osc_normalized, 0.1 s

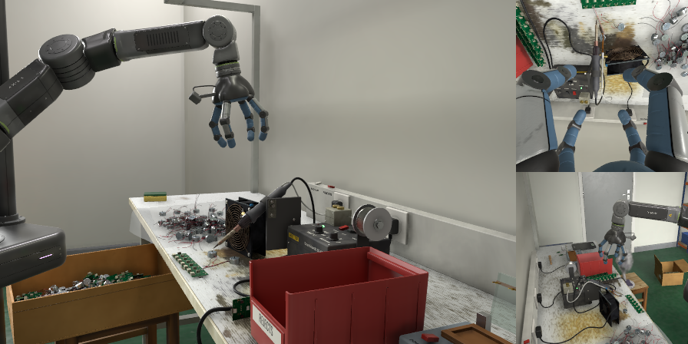R 470 401 305, 18 11 -98, -2 99 10, 95, tips 0 -60 147, 52 0 147, 0 52 147, -52 0 147. Camera 921 -576 349, -38 92 -12, 92 39 1

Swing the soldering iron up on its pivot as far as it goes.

[0.061, 0.020, -0.066, -0.005, -0.031, -0.005, -0.03, 0.000, 0.018, 0.000, -0.022, 0.000, 0.000, 0.000, -0.022, 0.000, 0.022, 0.000, 0.000]
